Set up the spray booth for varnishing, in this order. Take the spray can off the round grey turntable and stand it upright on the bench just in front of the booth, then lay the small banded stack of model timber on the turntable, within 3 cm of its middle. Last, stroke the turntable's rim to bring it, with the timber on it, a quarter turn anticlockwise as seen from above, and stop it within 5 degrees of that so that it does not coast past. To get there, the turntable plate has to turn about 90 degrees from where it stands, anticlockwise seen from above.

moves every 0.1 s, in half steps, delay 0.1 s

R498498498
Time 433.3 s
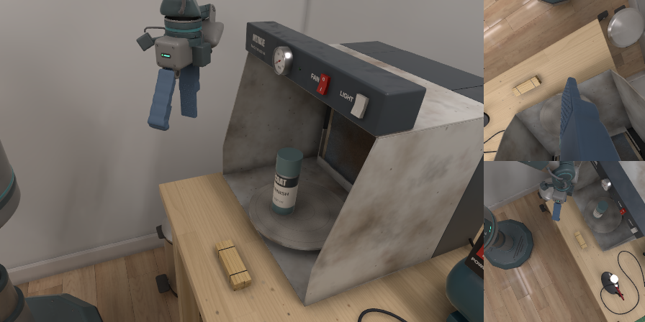C532 R473571408501600500538500593090e397448401

R504506504498498496500
R517520513495496488500
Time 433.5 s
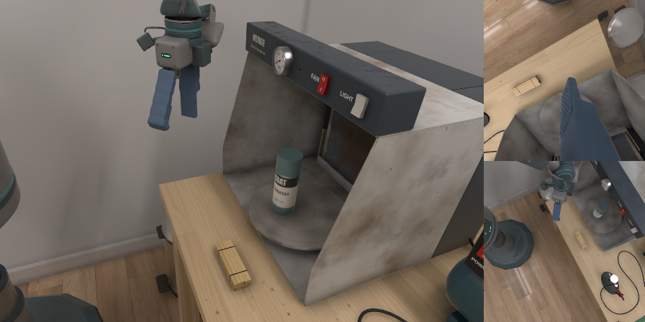C532 R473571407501600500537500593090e397448401

R532536522492494481500
R544546527490494473500
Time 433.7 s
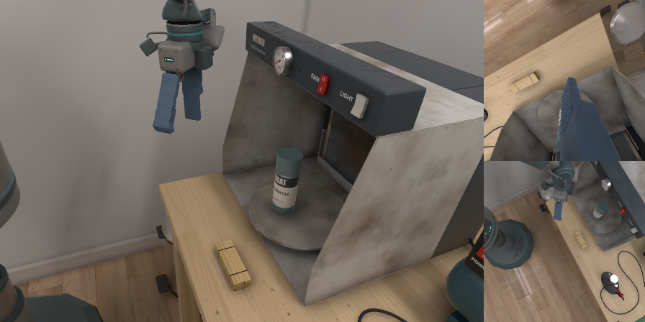C532 R476574409505600498536500593090e398449402

R550554526487492465500
R552554526487490461484
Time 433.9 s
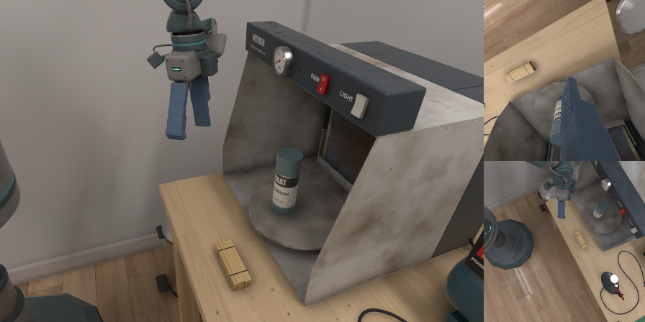C532 R481579412515599494534500594090e400451405

R548548522487490463500
R541538517490492469500
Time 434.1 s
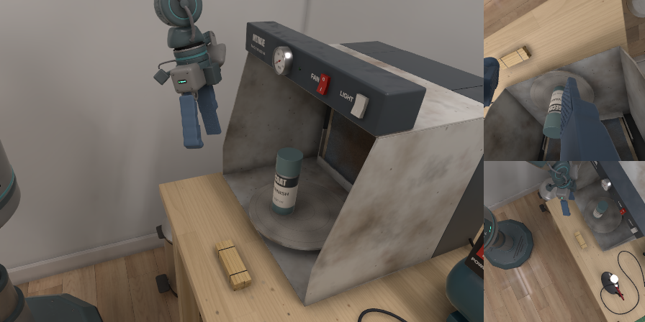C532 R486585415529595491530500595074e402454408

R537532511494492472500
R533528507494494476500
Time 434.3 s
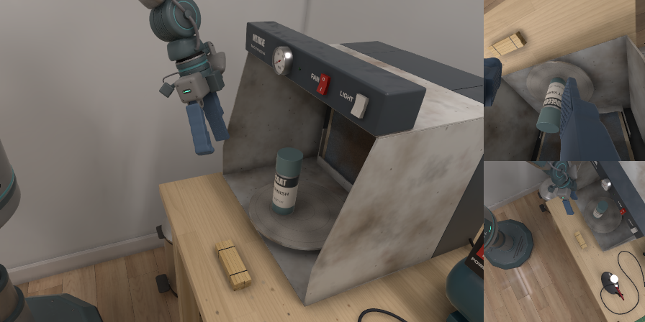C532 R491589417538592488527501596074e405456411

R529524506494494478500
R531522506494494478500
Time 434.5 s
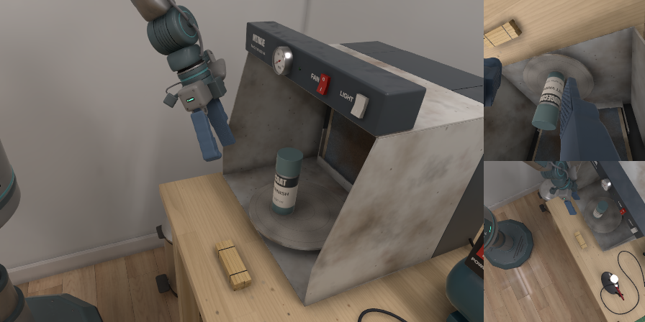C532 R494593418545588488525501597074e407459412

R530522502496494478500
R534526497496494478500
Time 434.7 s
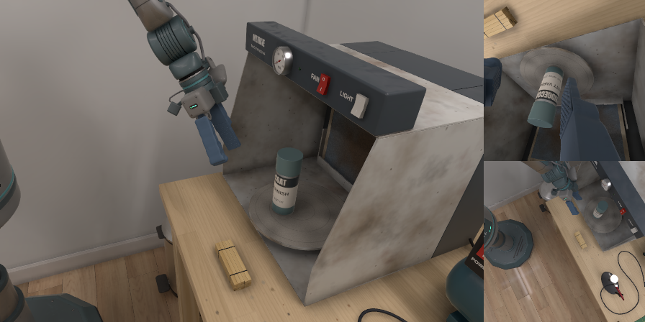C532 R497596418551585487523501597074e409462413

R540528495496492478500
R539528491496492478500
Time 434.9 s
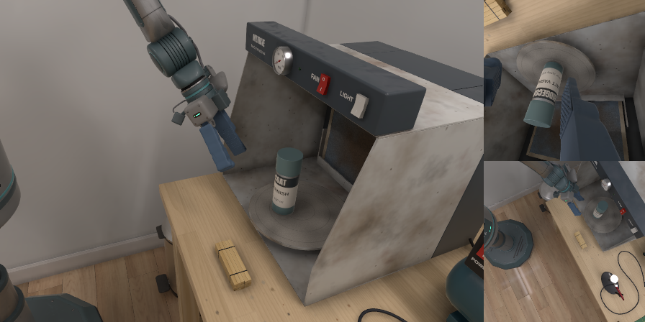C532 R500599418557581487521500598074e412465414

R535524489498492480500
R519512490499496486500
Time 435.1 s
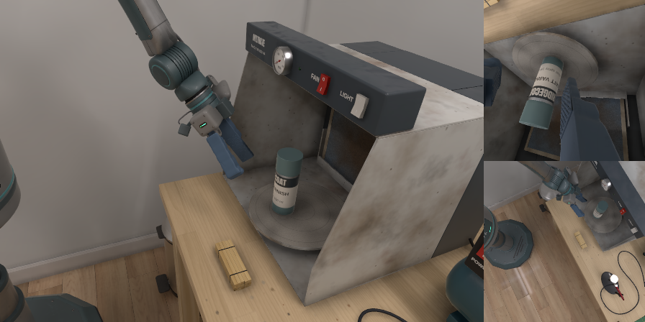C532 R505602417563577488518500598074e415470414

R506502496
hold
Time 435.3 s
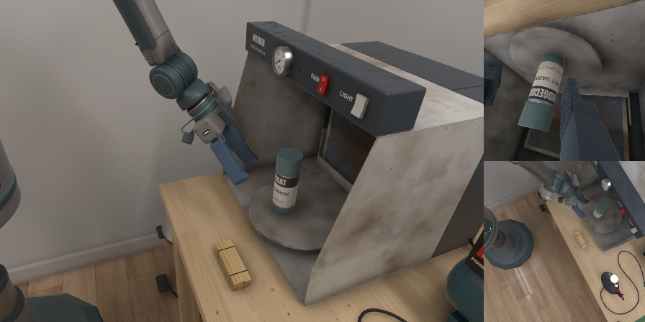C532 R507604416566574489517500599074e417473413

hold
hold
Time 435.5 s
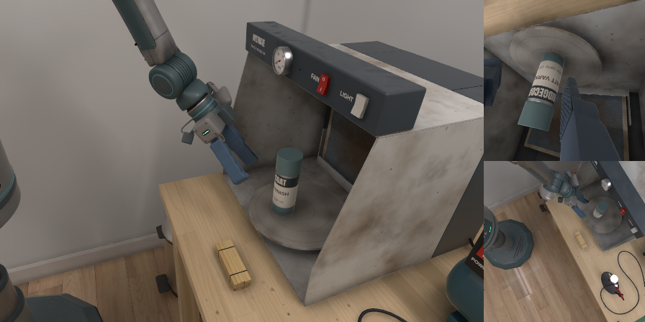C532 R507604417566574489517500599074e417473414

hold
R498496498
R496494496
hold
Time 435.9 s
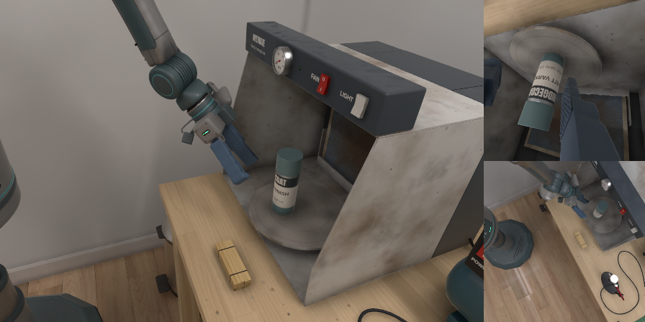C532 R507604416566574489517500599074e417473414

hold
hold
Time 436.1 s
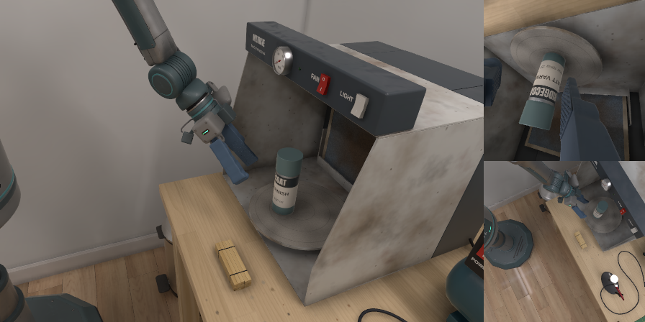C532 R507603416566574489517500599074e417473413

R512508499
R530520498500498498500
R550532494
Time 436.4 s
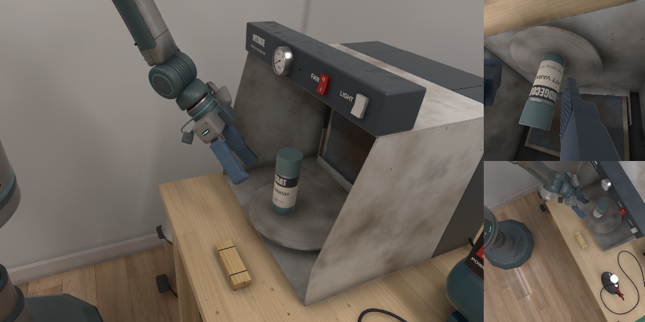C532 R507604416566574489517500599074e418473413

R561536491500498498500
R567530487
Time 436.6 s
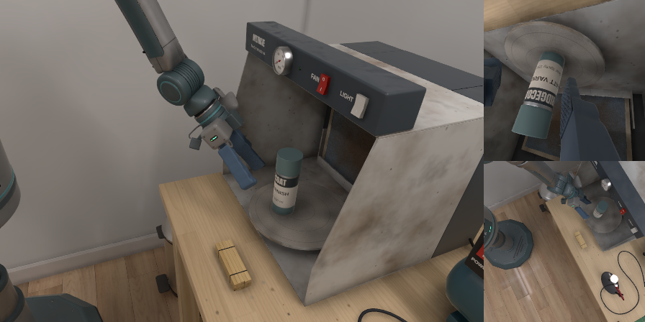C532 R513608416567574489516500599074e421478413

R565520483
R553508484
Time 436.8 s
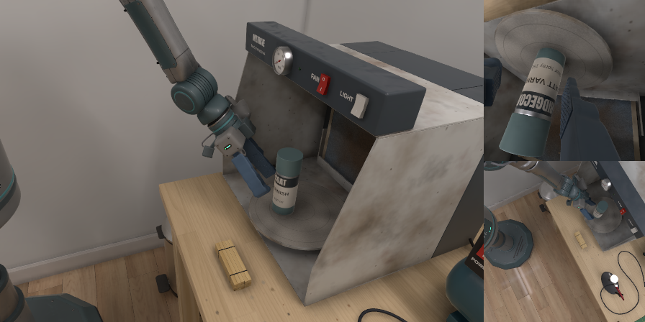C532 R520612415567573489516500599074e424484412

R535504489
R518500495
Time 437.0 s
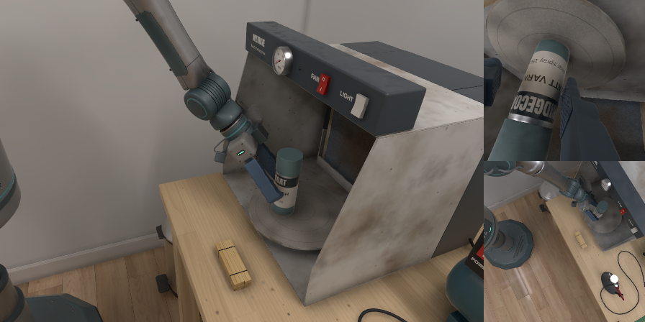C532 R526613413567573489516500599074e426489411

hold
R498496498500500498500
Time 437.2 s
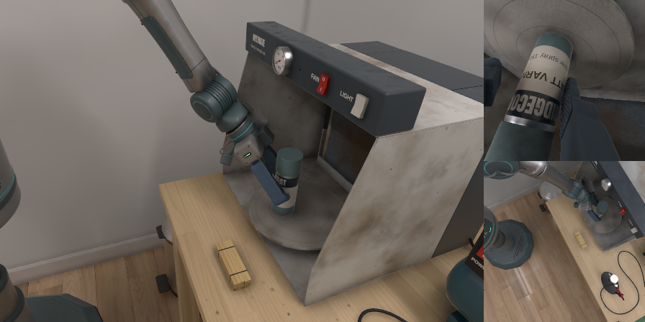C532 R529614413567573489516500599074e427490410

hold
hold
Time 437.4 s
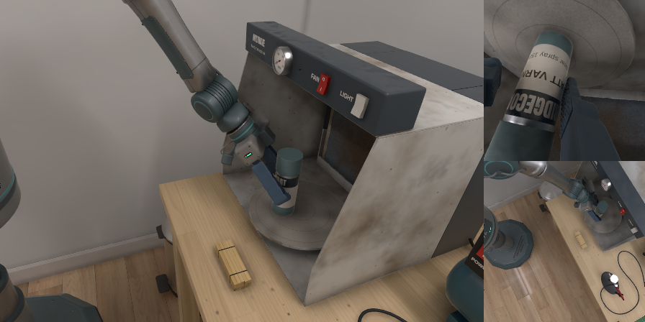C532 R529613413568573489516500599074e427491410

R496498498500500500483
hold
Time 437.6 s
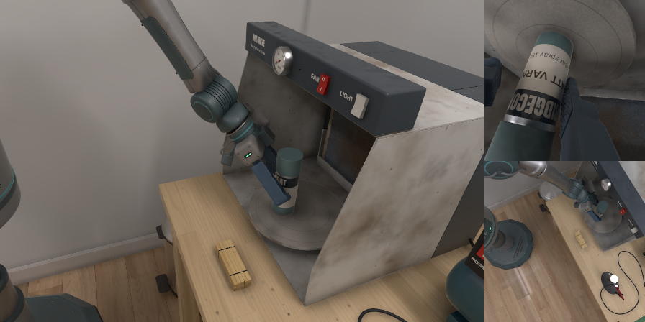C532 R529613413568573489516500599074e427491410

hold
R498496498
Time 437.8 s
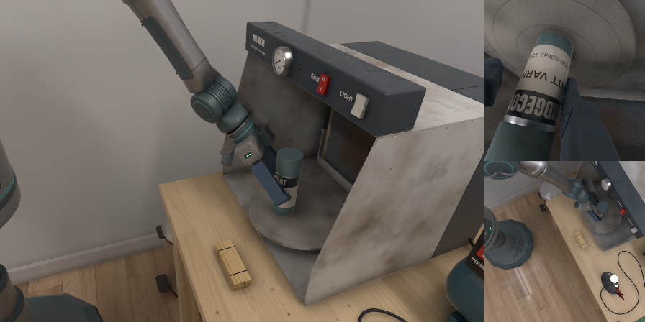C532 R529614413568573489516500599067e427491410

R498496498500500500489
hold
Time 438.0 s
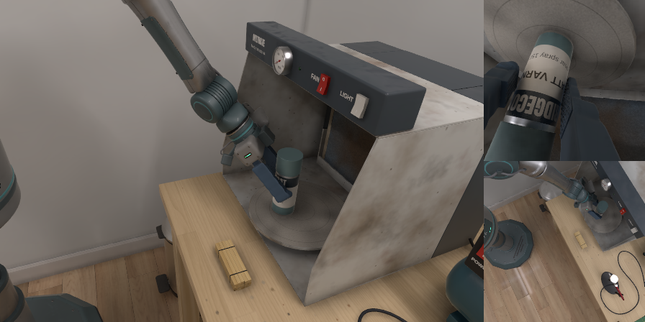C532 R529614413568573489516500599057e427491410

hold
hold
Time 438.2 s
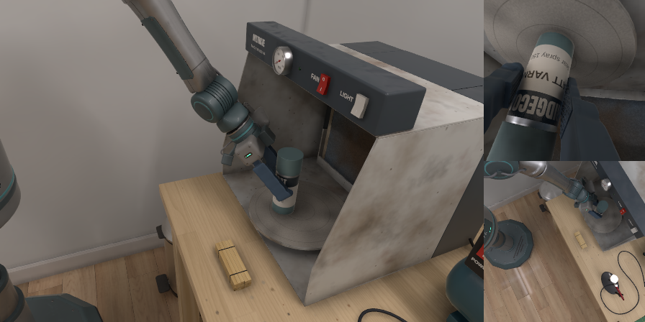C532 R529613413568573489516500599052e427491410

R496494498500500500492
R496482498
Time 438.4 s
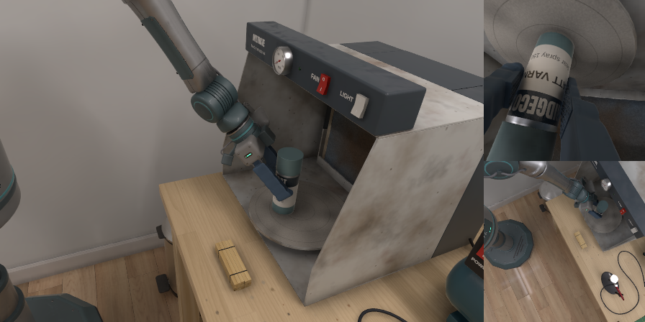C532 R529613413568573489516500599052e427491410

R492468497
R474458498500504498500
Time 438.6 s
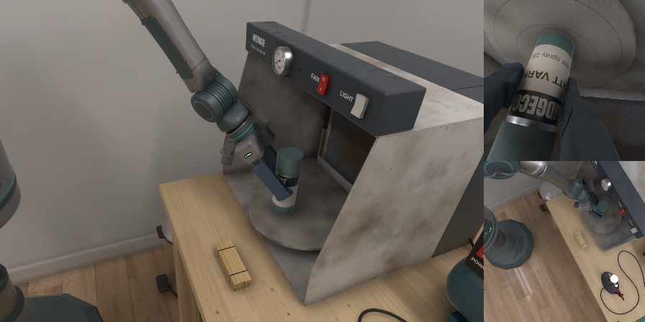C532 R529613413567573489516500599052e427490410

R450460498500510498500
R424468504500518500500
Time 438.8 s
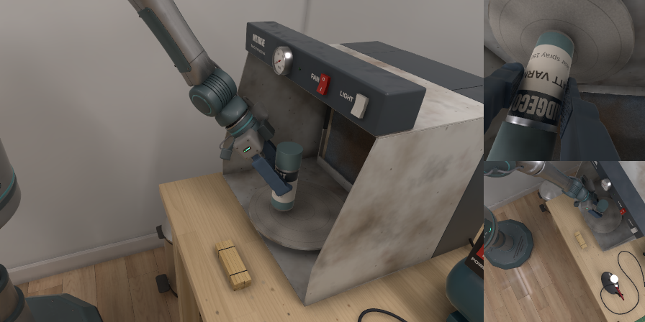C532 R527609412568573489517500599052e425486410

R406480509500522500500
R395490520500526500500
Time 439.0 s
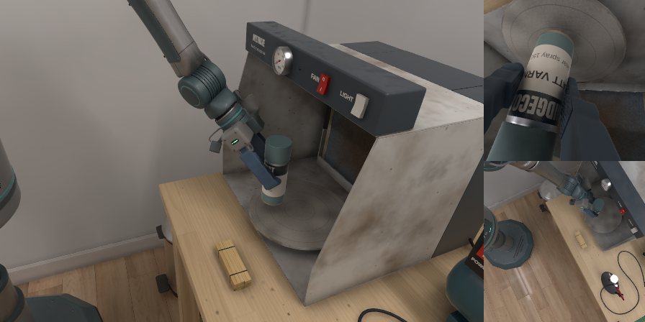C532 R520606413567573485522499598052e422480412

R394500526498528500500
R396508534498532502500
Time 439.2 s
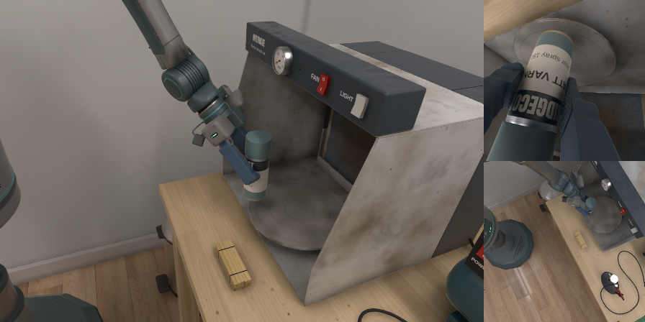C532 R510605415566573480530499595052e419476416

R401514542500534502500
R406522550500534500500
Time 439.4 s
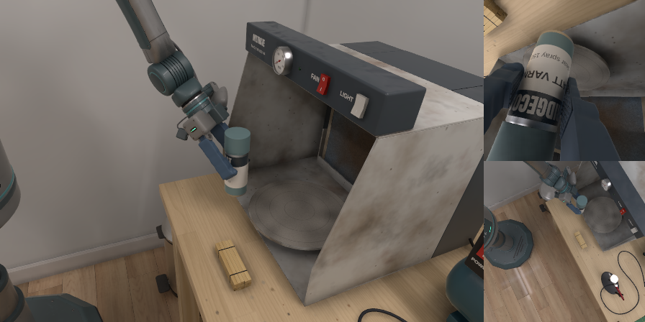C532 R499605418563573472540500591052e416474422

R414532553500534500500
R430542550500534502500
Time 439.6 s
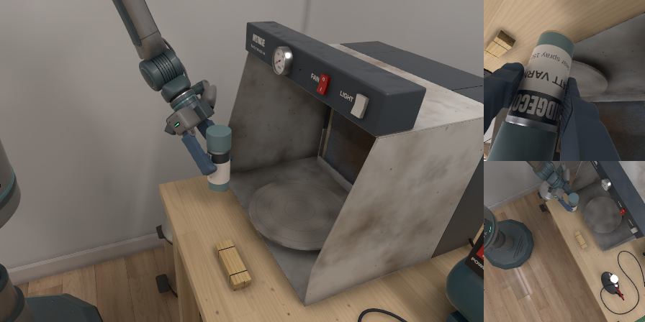C532 R490607423559573465551499586052e414474429

R449548540500532502500
R470546522500522500500
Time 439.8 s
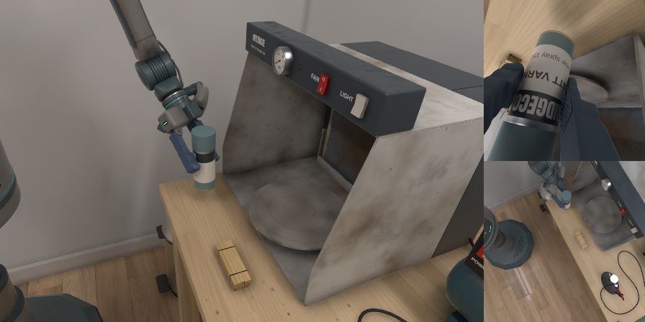C532 R483612428555573458561499579052e412478437

R487540509500510500500
R494522500
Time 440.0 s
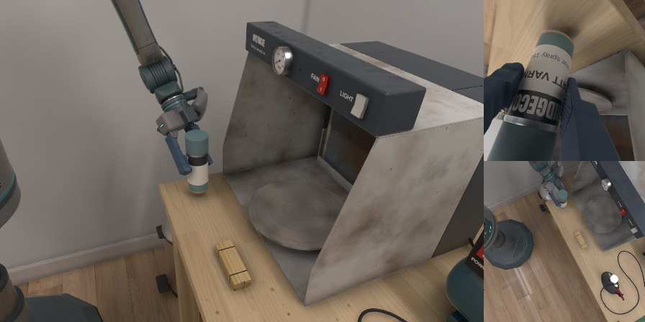C532 R479617431550573453568500573052e413483441

R496506500
R496496500500500500500
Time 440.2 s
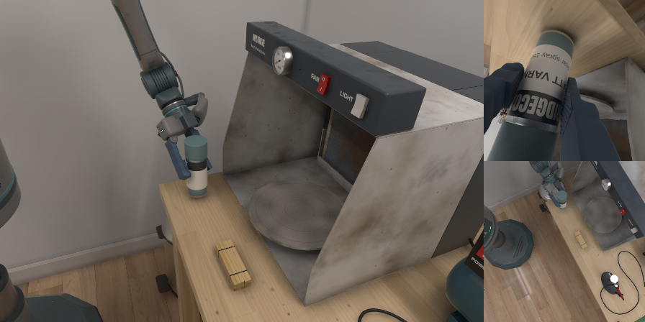C532 R479620431550573453569500572052e414486442

hold
hold
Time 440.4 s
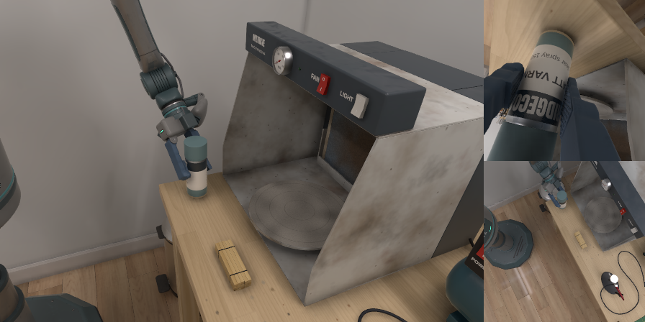C532 R479620431550573453569500572052e414486442

hold
R498500500
R498506500
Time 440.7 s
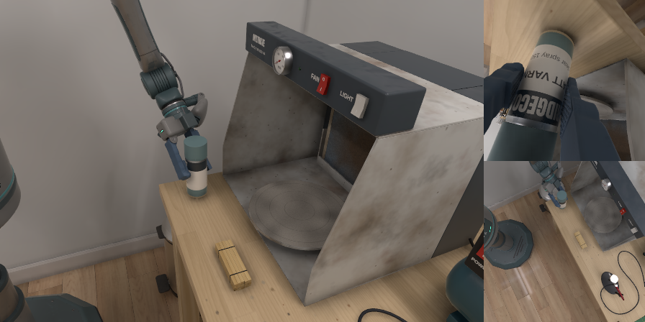C532 R479620431549573453569500572052e414486442

R498508500
R498508498
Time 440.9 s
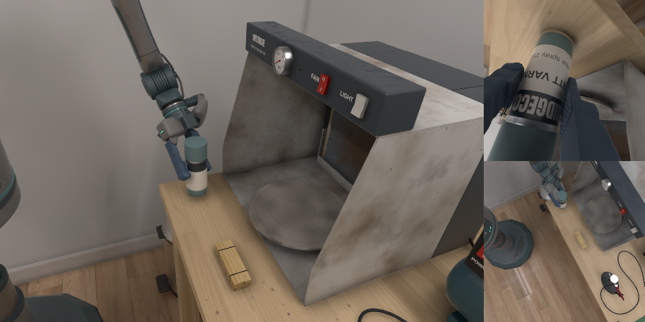C532 R479621431549573453569500572052e414487443

R498496498
hold
